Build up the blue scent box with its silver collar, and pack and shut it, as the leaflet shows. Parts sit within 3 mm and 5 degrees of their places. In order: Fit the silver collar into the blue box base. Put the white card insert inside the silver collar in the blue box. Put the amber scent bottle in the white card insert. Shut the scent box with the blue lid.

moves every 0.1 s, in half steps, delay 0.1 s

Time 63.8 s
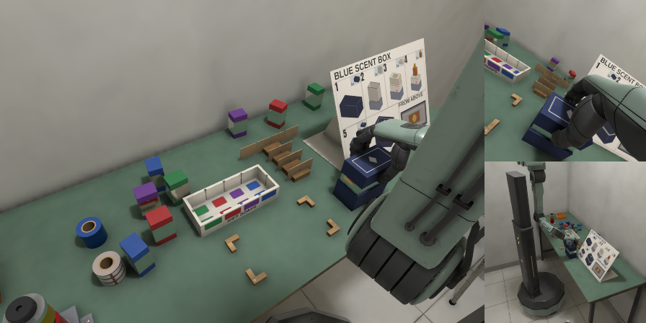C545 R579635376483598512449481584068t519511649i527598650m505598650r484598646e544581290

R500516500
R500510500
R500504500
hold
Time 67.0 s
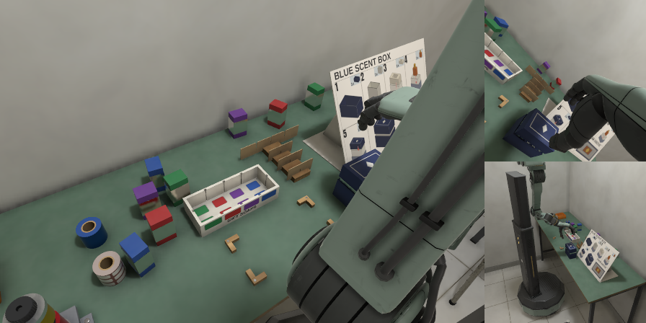C545 R576608369510594532447478582087t519503649i527609650m505609650r484609646e525575275

hold
hold
hold
hold
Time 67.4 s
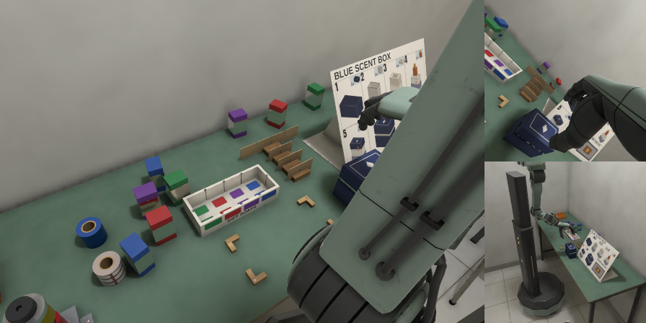C545 R576608369510594532447478582087t519503649i527609650m505609650r484609646e525575275

done
